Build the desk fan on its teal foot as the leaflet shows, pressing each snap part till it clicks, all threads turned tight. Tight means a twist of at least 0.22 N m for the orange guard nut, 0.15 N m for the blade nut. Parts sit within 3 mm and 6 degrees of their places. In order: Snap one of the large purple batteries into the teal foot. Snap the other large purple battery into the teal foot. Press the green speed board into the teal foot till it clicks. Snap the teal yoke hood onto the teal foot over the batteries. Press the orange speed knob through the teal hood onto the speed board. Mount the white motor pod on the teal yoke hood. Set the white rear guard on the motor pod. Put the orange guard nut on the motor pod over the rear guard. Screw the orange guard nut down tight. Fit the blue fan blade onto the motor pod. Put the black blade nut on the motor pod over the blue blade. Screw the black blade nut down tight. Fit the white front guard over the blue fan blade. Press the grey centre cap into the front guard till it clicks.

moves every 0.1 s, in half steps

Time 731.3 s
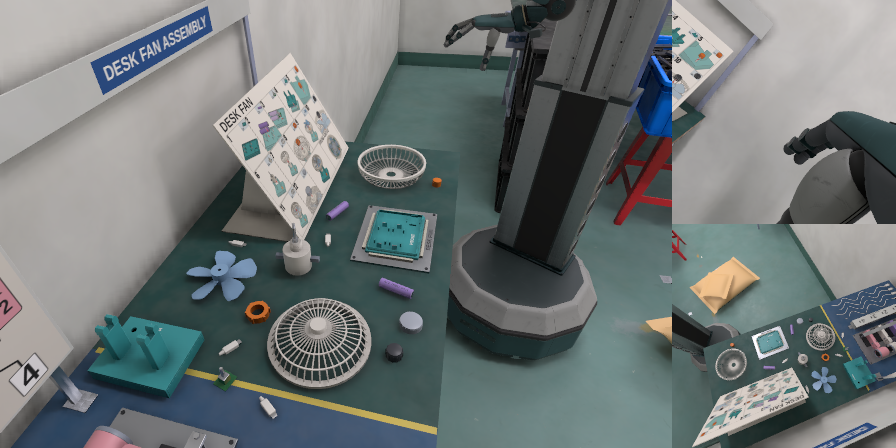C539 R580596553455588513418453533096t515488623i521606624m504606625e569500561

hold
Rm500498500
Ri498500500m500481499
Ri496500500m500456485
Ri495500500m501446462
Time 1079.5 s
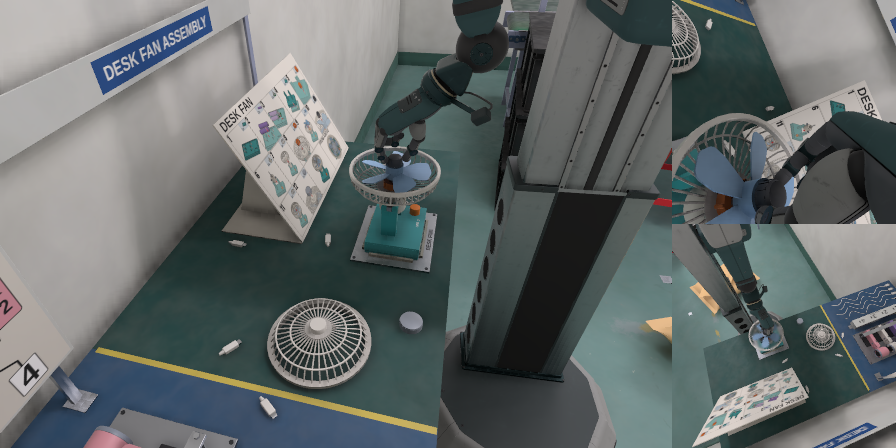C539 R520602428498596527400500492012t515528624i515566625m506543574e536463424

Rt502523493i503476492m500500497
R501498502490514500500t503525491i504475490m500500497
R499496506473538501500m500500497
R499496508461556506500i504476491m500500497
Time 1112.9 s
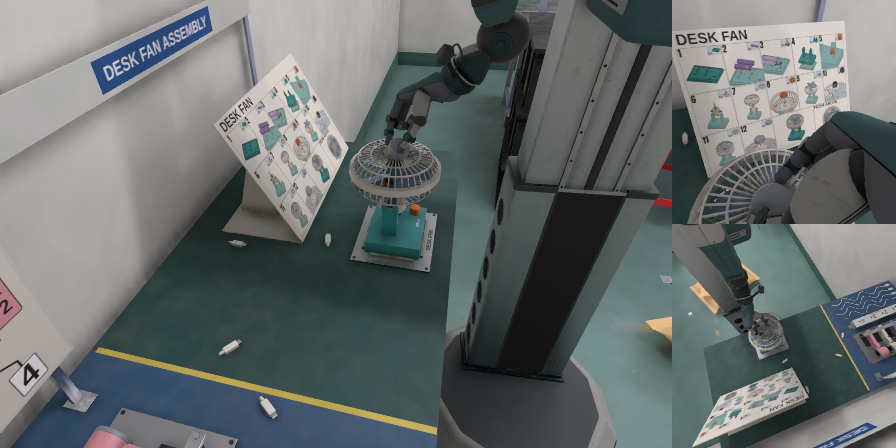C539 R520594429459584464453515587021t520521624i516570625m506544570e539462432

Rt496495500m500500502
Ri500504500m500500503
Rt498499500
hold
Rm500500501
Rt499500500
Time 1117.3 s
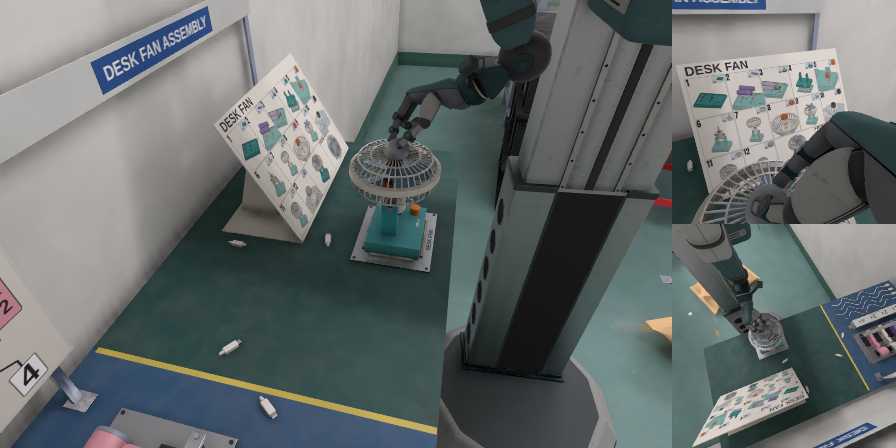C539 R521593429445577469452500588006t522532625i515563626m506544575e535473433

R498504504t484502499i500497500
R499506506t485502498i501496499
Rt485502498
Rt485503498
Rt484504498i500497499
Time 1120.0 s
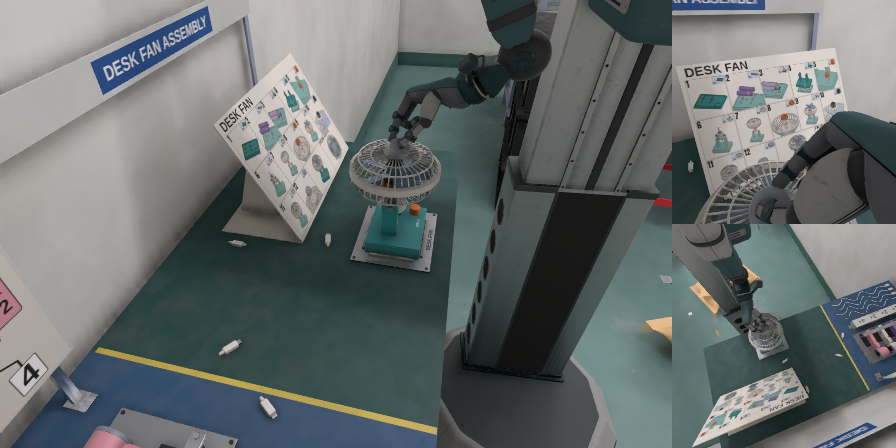C539 R521593429444577469452501588005t518532624i515562625m506544575e535472433

R499536508
R499536508
Ri500494499
hold
R498526510t479505498
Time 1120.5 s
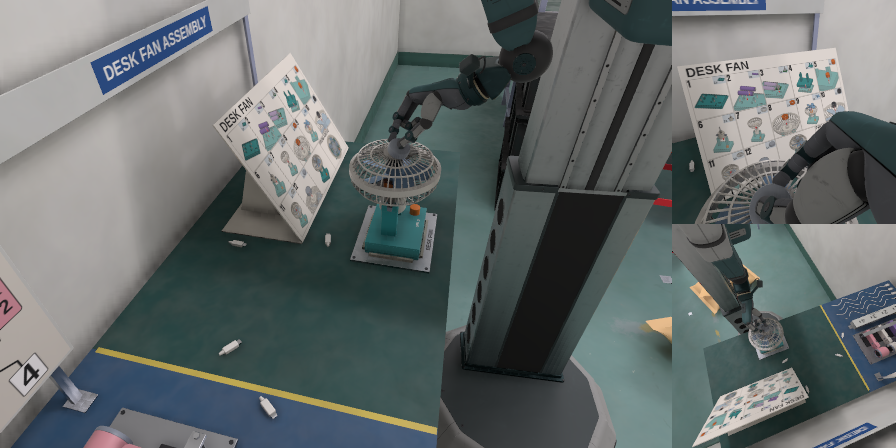C539 R522593428444577469452501588005t519534624i515563626m506544575e535473433

R498512510t479504498i500492498
R499508511
Ri501492498
R502512509t483505496
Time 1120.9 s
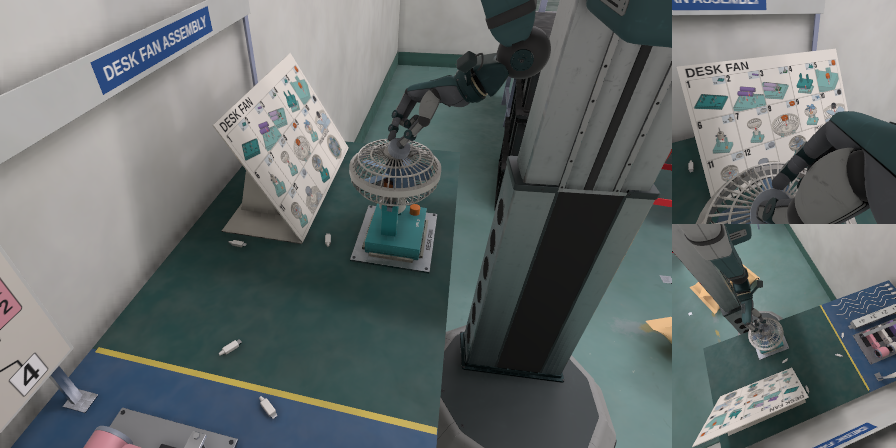C539 R521592429445578469452501588005t516532625i515561626m506544575e535471433

hold
Rt484506496
R503508503
R503500500t485507496
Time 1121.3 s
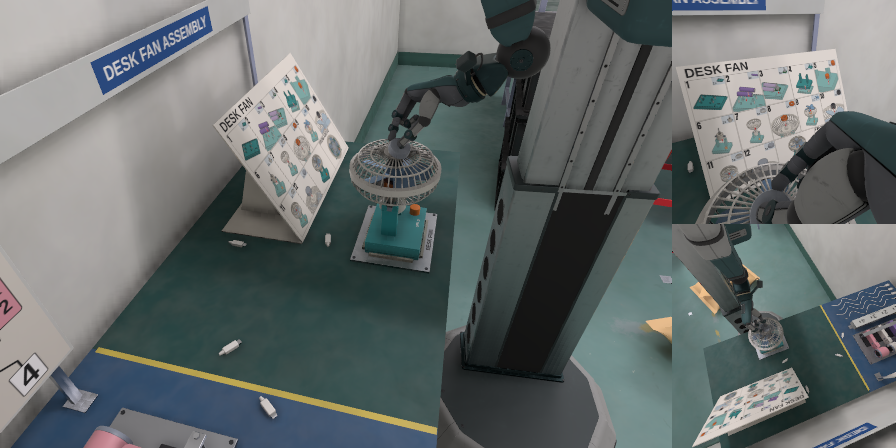C539 R521592429445578469452501588006t515531625i516560625m506544575e536471433

R504494499503498500500
R504490499t490507497
R503492500t496505498i500498499
Rt504501501i499501500
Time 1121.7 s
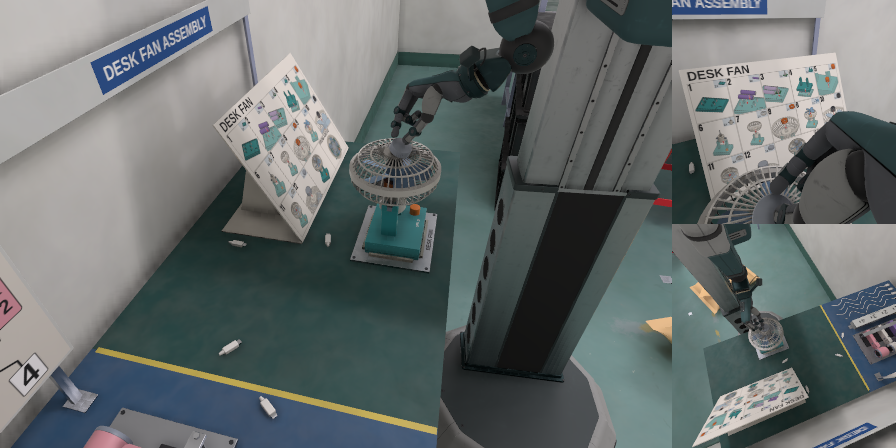C539 R522590429445578469451500587000t502537622i516555624m506544575e536469433

Rt511496502i499505501
R500500500t511496502
Rt508496501
R502500499t503486501i499514501
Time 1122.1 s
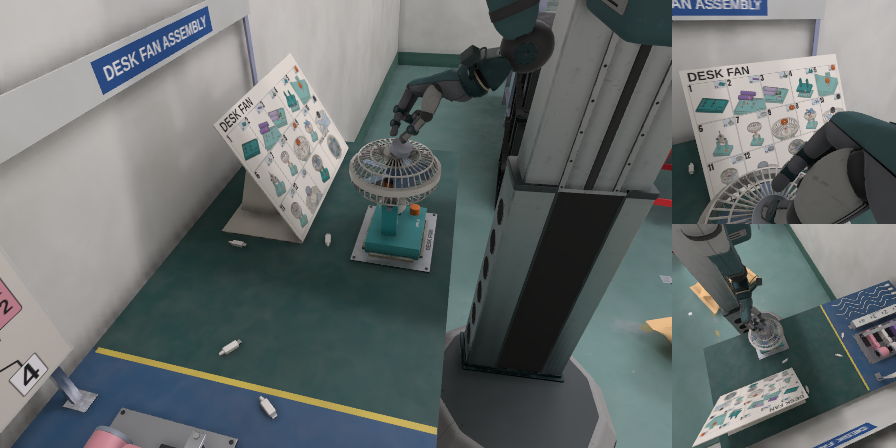C539 R522590429445578470451500587003t514534624i516560625m506544575e536469433

R502498496t501477500i499523500
R502500496500498500500i500520500
R502502496
R502502496
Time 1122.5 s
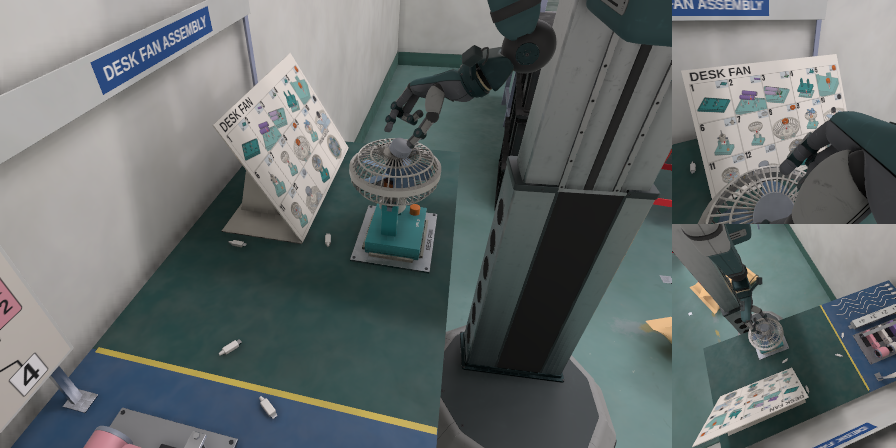C539 R522590428445578469451500587036t515512624i515582625m506544575e536469433

hold
hold
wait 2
R501502502
R505506503500502500500
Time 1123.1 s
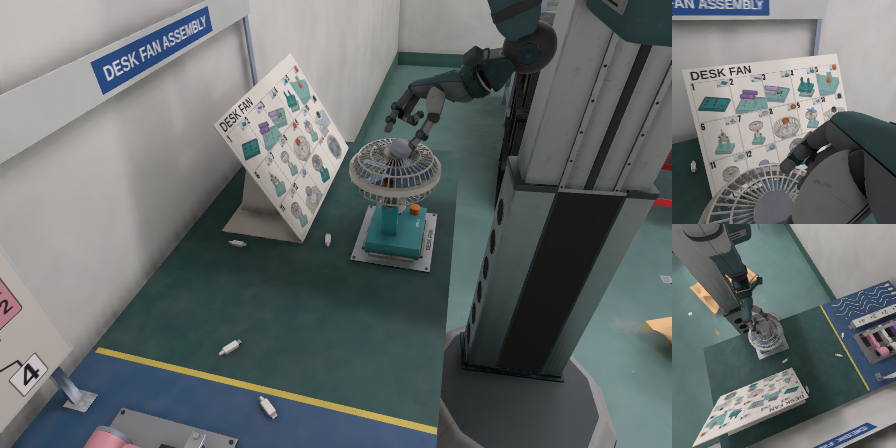C539 R522590428445578469451500587038t515511624i515583625m506544575e536469432

R507508505
R505510506500502500500
R505510506
R507508505500502500500
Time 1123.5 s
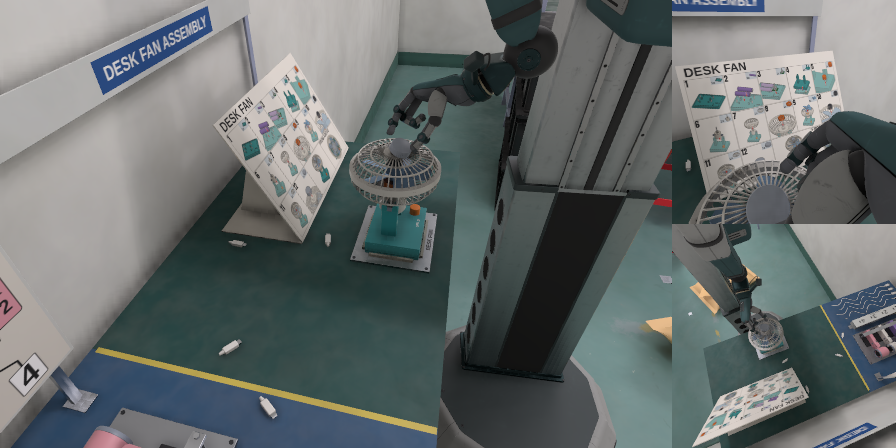C539 R524592429445578470452500588038t515511624i515583625m506544575e535472434

R505510503
R501512502
R500512500
R500512500
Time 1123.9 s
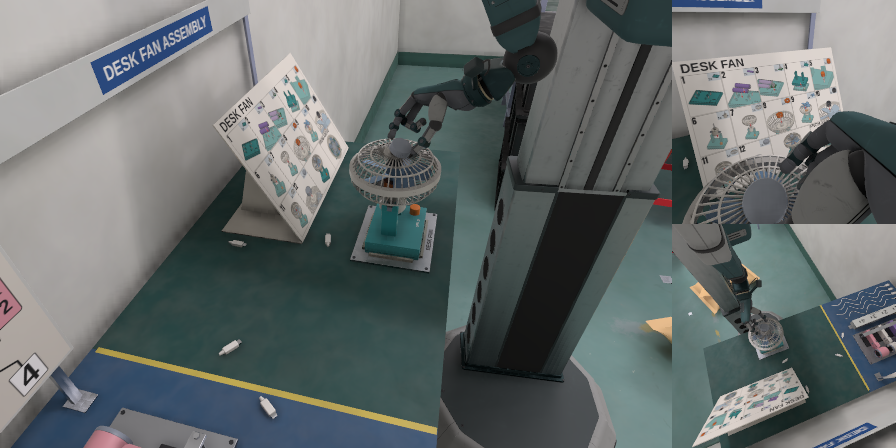C539 R524594429445578470452500588038t515511624i515583625m506544575e535475435

R500512500
R500512500
R498510501
R497504505
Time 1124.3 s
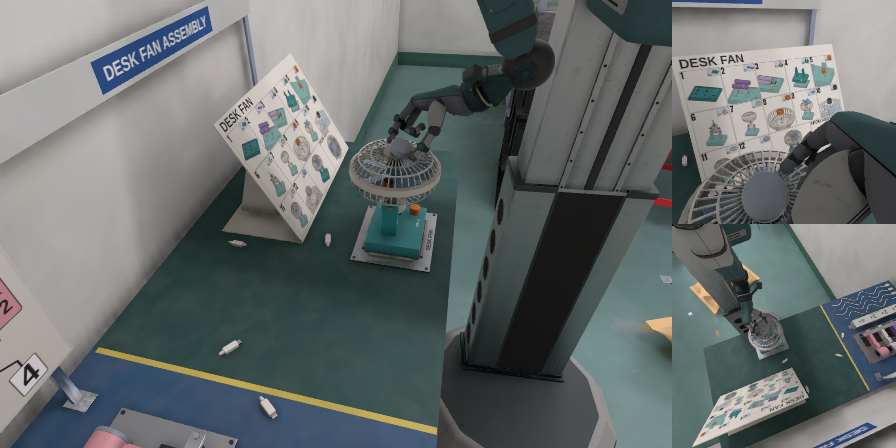C539 R524597430445578470452500588038t515511624i515583625m506544575e534477435

R495502507500502500500
R493500508
R495498507
R495498507
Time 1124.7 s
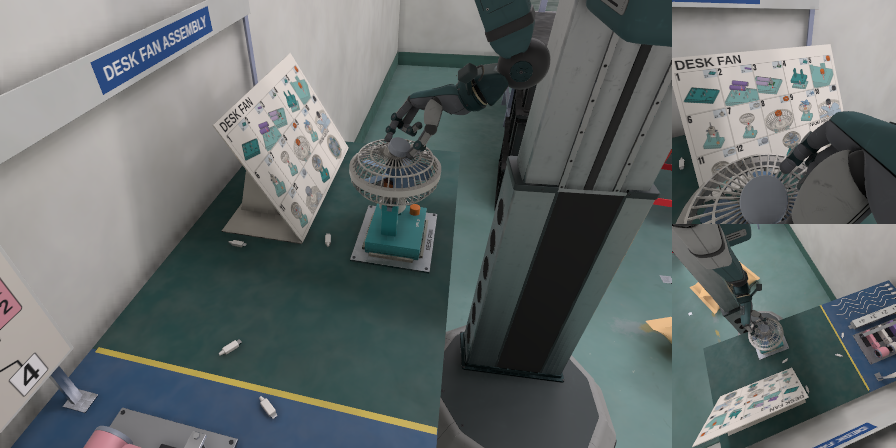C539 R522596431445578471453500588038t515511624i515583625m506544575e535476436

R495498507500502500500
R495498507
R497498505
hold
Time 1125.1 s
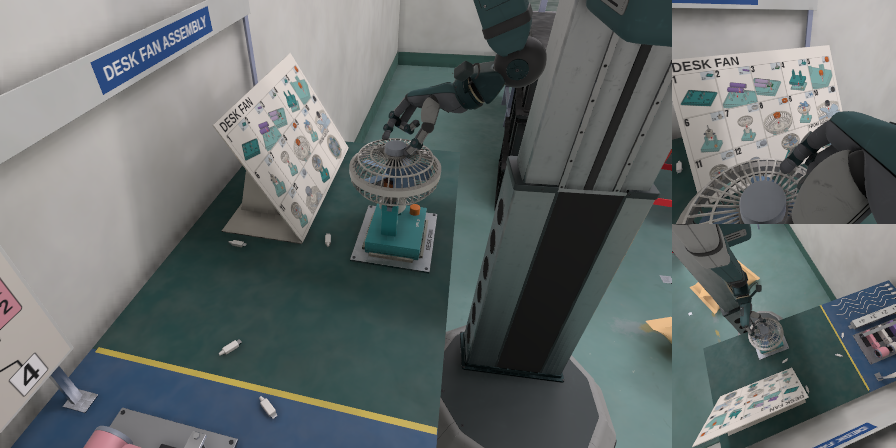C539 R521596432444578471454500589038t515511624i515583625m506544575e535475436

hold
R505498496
R505498493
hold
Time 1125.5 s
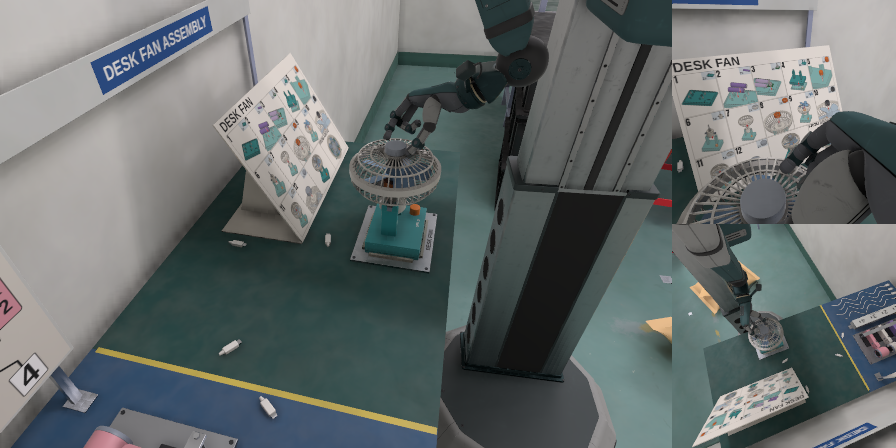C539 R522596432444578471454500589038t515511624i515583625m506544575e535475436

R502500499
hold
hold
R499484498502496496500
R496470498507492492500
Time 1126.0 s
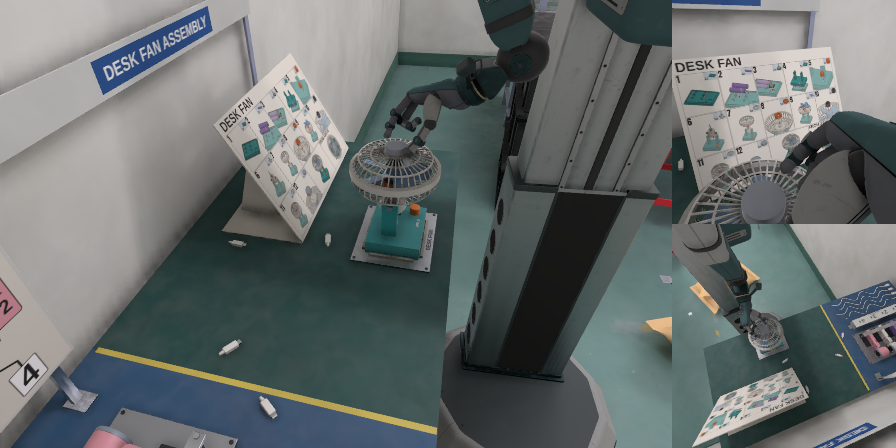C539 R522593432447579471452500588038t515511624i515583625m506544575e536473436

R495474497511484486500
R492486493518476478500
R489492493520470474500
R491494492520468474500
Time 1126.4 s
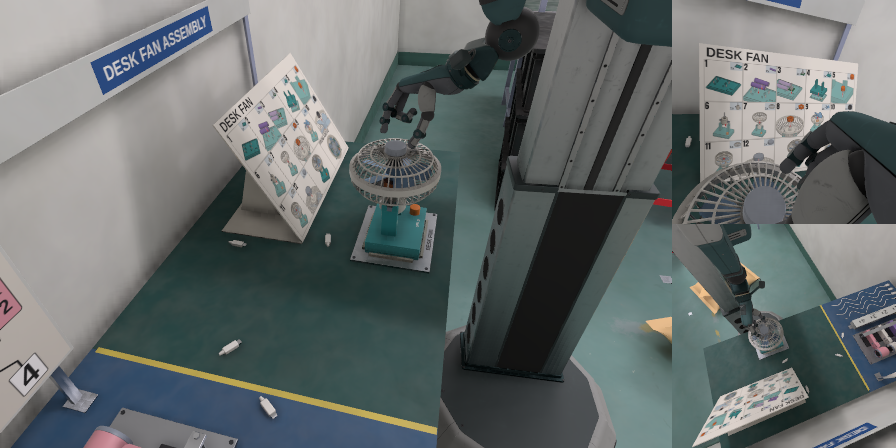C539 R521591431465590474437498577038t515511624i515583625m506544575e539462433

R491492492518468475500
R491494492515470477500
R493496495509482485500
R499498498503494495500
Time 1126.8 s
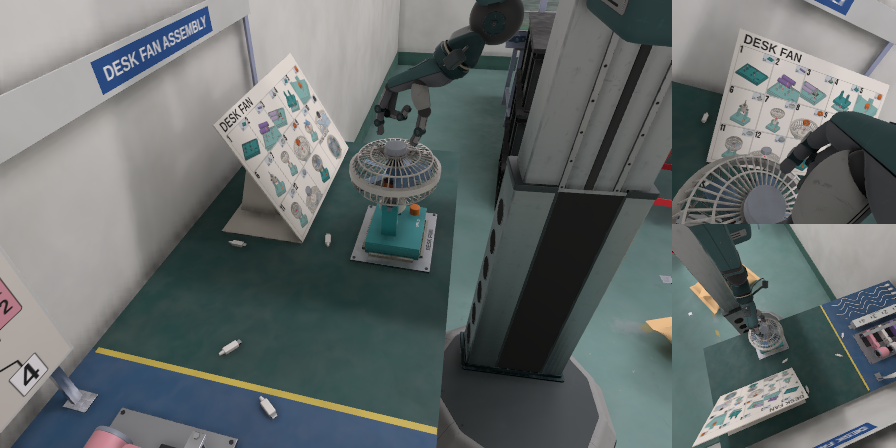C539 R520590429481596478424500565038t515511624i515583625m506544575e542454429

hold
R500500500500500500500
Rt501508500i500494500
Rt501514500i500488500
Rt500513500i500488500
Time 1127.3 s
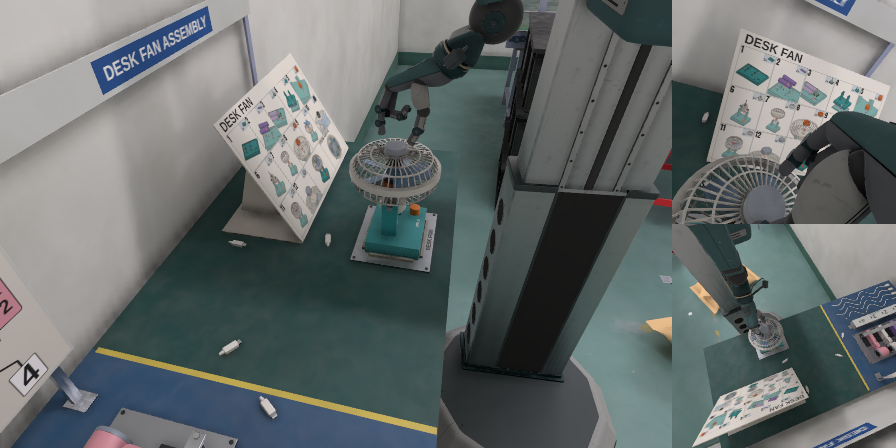C539 R520590430482596479424500565028t515517624i515577625m506544575e542453429

Rt500510500i500488500
Rt500508500i500488500
Rt500508500i500495500
Rt500502500i500495500
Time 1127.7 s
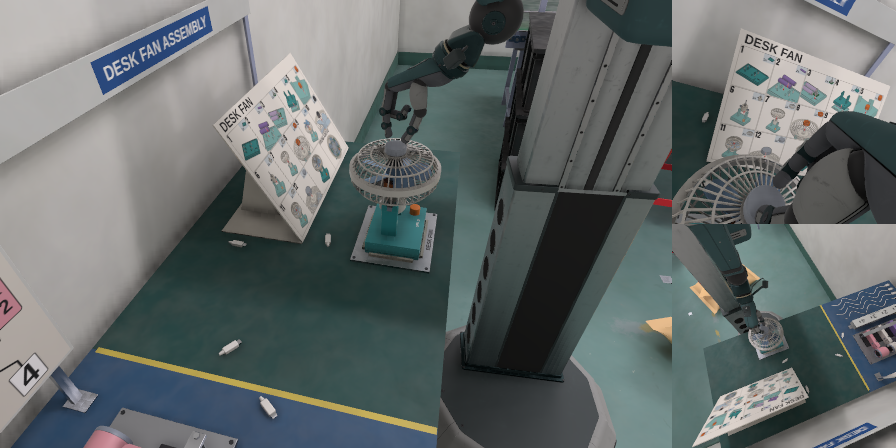C539 R520590430482596479424500565009t515529624i515563626m506544574e542453429

Rt500503500
Rt500501500i500496499
Rt501512497i502488496m500500498
Rt500502499i501497499m500500499
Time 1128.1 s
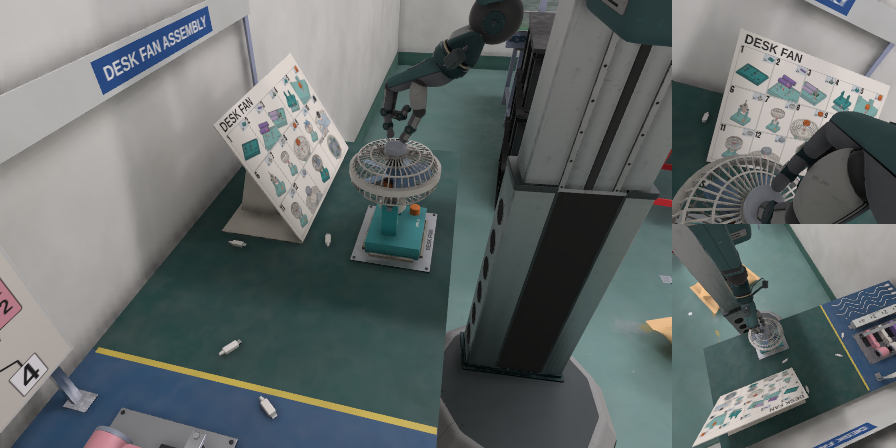C539 R520590430482596479424500565002t516533624i516557624m506544574e542453429

Rt500508498i501493498m500500498
Rt499498501i499503501m500500501
R500502500t500505499i500496499m500500498
R502504499t500495502i499508502m500500501
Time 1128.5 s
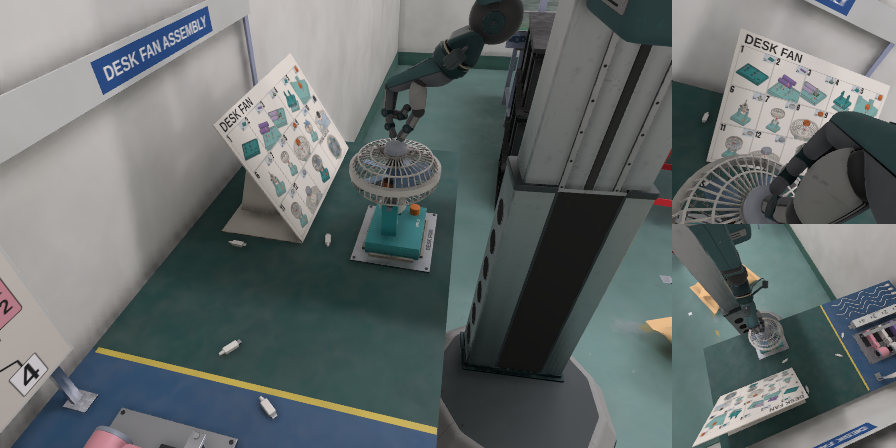C539 R520590430482596479424500565000t515537623i517554623m506544573e542454429

Ri499507502
hold
Rm500500501
hold
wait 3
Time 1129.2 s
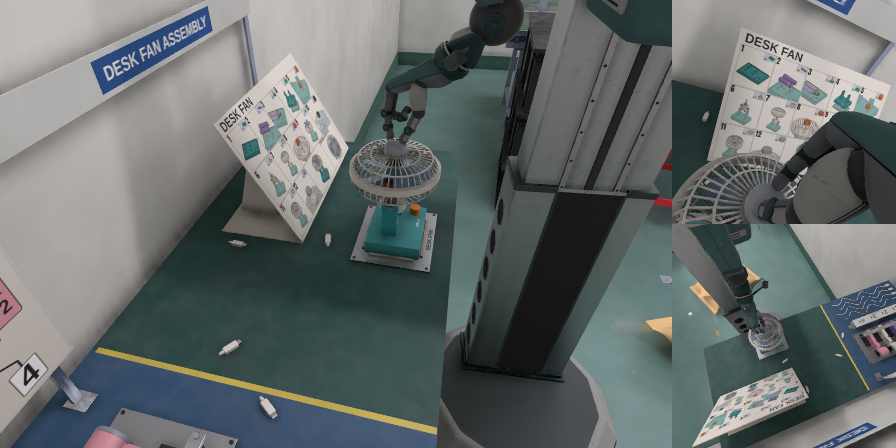C539 R521591429482596479424500565004t516533625i516560625m506544574e542454429

R500506500
R498512501
R498514501
R500514500
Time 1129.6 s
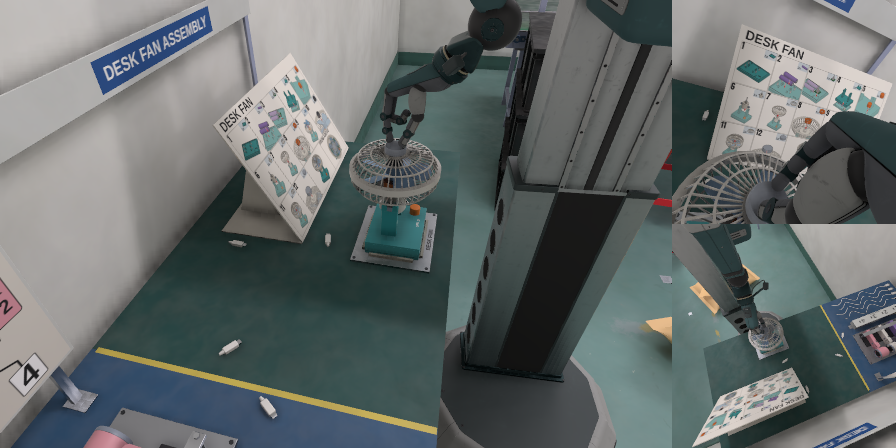C539 R520592430482596479424500565004t516533625i516560625m506544574e541456430

R502518499
R500522500t499500500
hold
Ri499501500
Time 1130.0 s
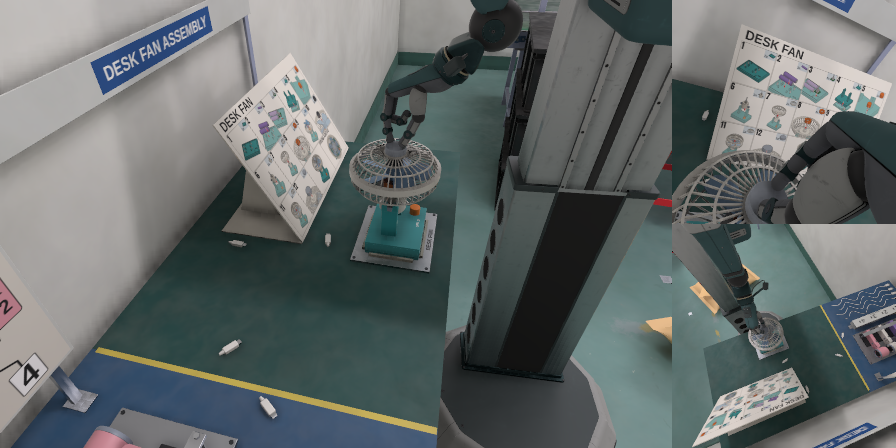C539 R520593430481596479424499565004t516533624i516560625m506544574e541456430

R499514498t498500500
R500506500
R500504500
hold
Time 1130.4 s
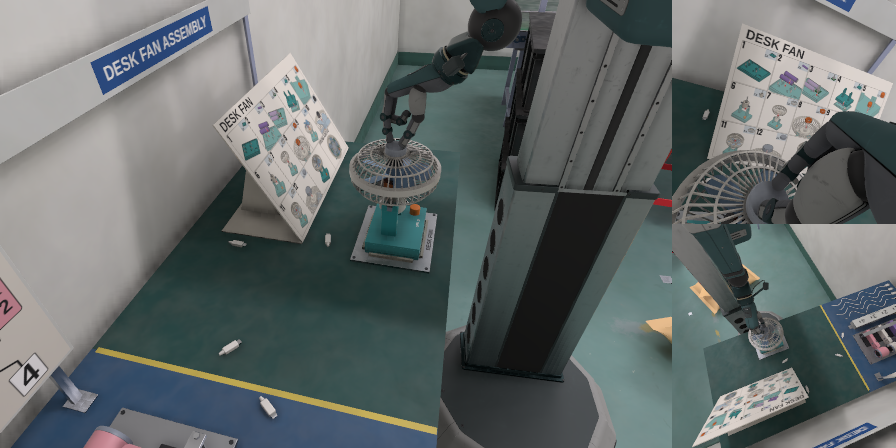C539 R520593429482596479424500565004t515533624i516561625m506544574e541456430

hold
R500476500t498493500i499508501
R500452500t498488500i499513501
R500460500t500491500i500509500
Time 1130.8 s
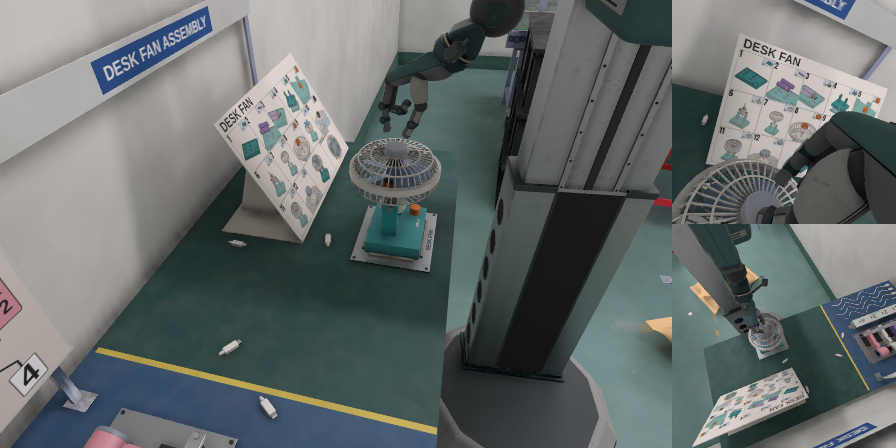C539 R520586430482596479424500565017t514525624i515570626m506544574e544451429

Rt501496500i500503499
hold
hold
R500500500
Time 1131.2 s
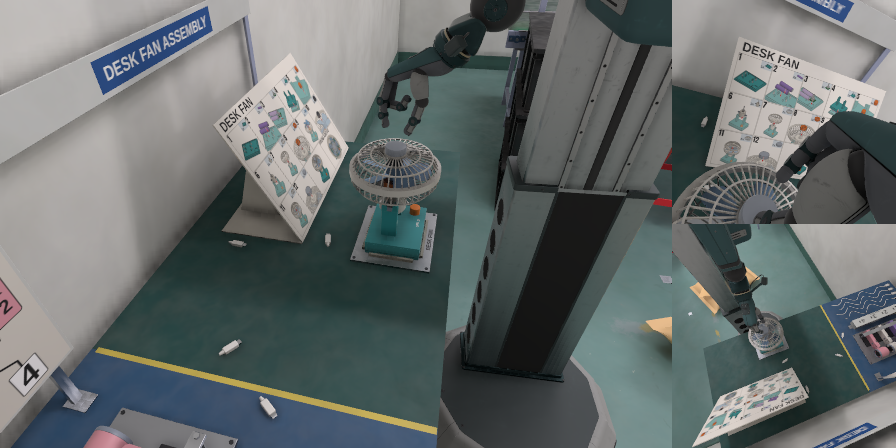C539 R520586430482596479424500565019t515523624i515571625m506544574e545449428

hold
R503500500
R502500499
hold
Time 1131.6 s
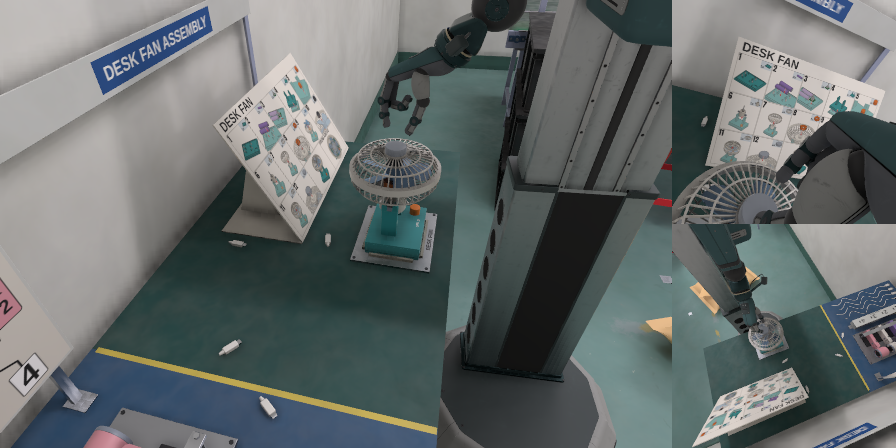C539 R521586429482596479424500565019t515523624i515571625m506544574e545449428

hold
hold
Rt500488500i500512500
Rt500476500i500524500
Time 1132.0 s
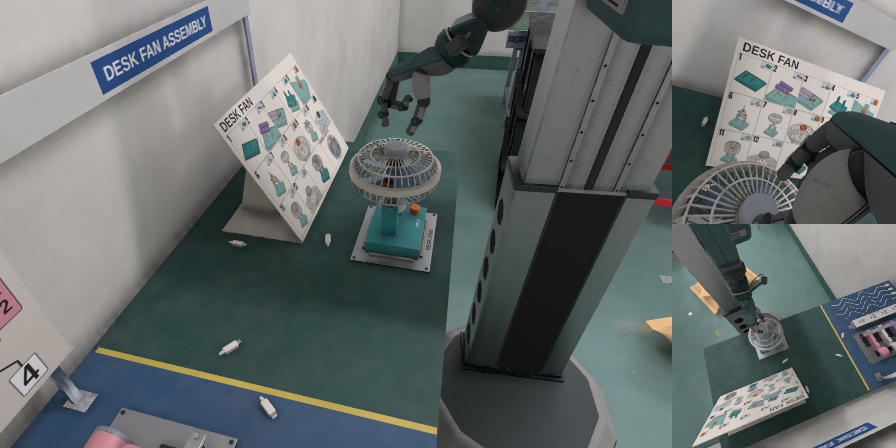C539 R521586429482596479424500565029t515517625i515578625m506544574e545448428

hold
hold
hold
hold
hold
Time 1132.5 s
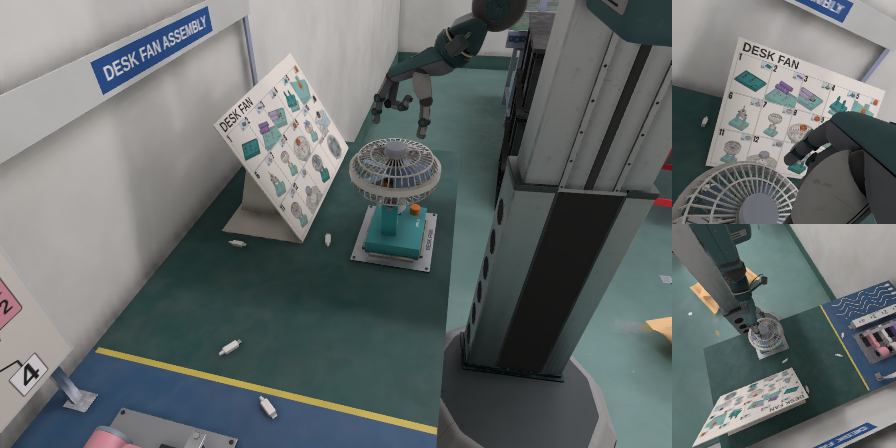C539 R521586429482596479424500565055t515499624i515594625m506544574e545448428

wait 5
R498496501
R498482501e500482500
R500466500e500464500
R500456500e502454499
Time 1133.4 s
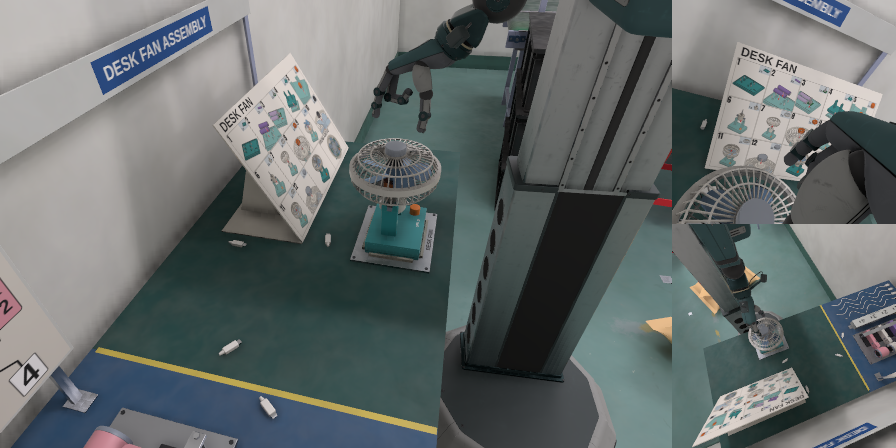C539 R520582430482596479424500565055t515499624i515594625m506544574e546444428

R500456500e503454497
R500462500e498462501
R500478500e494478502
hold
